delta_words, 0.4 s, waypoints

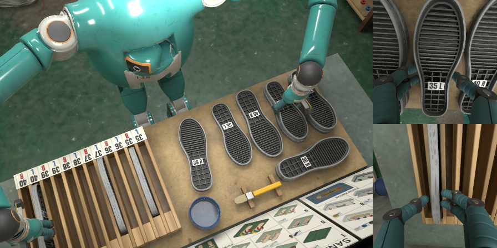R -441 983 57, -8 100 -4, 93 9 37, 23, tips 0 -21 144, 12 20 145, -12 18 146. L 336 1067 493, -1 100 1, -92 0 -38, 63, tips 0 42 145, 12 -40 147, -12 -37 147. Base. Camera 1118, -2 93 38, 100 2 0

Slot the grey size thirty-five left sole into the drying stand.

R right 45 up 51 away 23 tipaway 2 tipright 5 open 13t500494501i500506501m500506500 L left 9 up 32 near 4 tipnear 1 tipleft 1 close 19t500472494i500522496m500521496
